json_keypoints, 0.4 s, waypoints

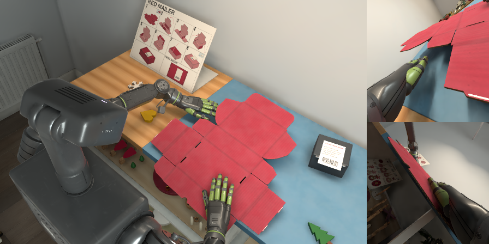R 420 -114 817, 75 19 -63, 46 53 71, 27, tips 55 104 74, 26 140 101, 4 153 102, -18 145 97, -40 123 85. L 657 187 845, 20 -31 -93, -50 79 -37, 30, tips 55 -104 74, 27 -144 97, 5 -153 102, -17 -145 97, -40 -123 85. Base. Camera -141 -454 1893, 51 47 -72, 68 -74 0
{"right": {"points": [329.8, -136.8, 892.6, 409.4, -126.4, 800.4, 431.0, -101.2, 833.8], "thumb": [55.3, 104.4, 73.8], "index": [26.3, 139.8, 101.5], "middle": [4.2, 153.2, 101.9], "ring": [-17.8, 144.6, 97.4], "little": [-40.1, 122.6, 84.9]}, "left": {"points": [634.1, 224.9, 956.7, 645.1, 207.0, 835.9, 669.9, 168.0, 854.2], "thumb": [55.1, -103.6, 74.2], "index": [26.8, -143.6, 97.2], "middle": [4.8, -152.9, 101.9], "ring": [-17.4, -144.7, 96.9], "little": [-40.2, -122.9, 85.2]}, "base": [0.0, 0.0, 0.000]}

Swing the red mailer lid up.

{"right": {"points": [335.0, -136.5, 886.7, 413.5, -130.6, 792.5, 437.8, -102.3, 828.8], "thumb": [58.0, 100.5, 77.8], "index": [26.3, 143.8, 96.5], "middle": [4.2, 153.0, 102.0], "ring": [-17.7, 144.2, 97.9], "little": [-39.7, 123.2, 84.7]}, "left": {"points": [639.6, 156.4, 949.2, 650.9, 136.3, 828.9, 672.9, 96.7, 847.6], "thumb": [56.5, -103.3, 75.0], "index": [26.7, -143.8, 97.3], "middle": [4.8, -152.6, 102.2], "little": [-40.2, -123.9, 84.4]}, "base": [0.0, 0.1, 0.001]}
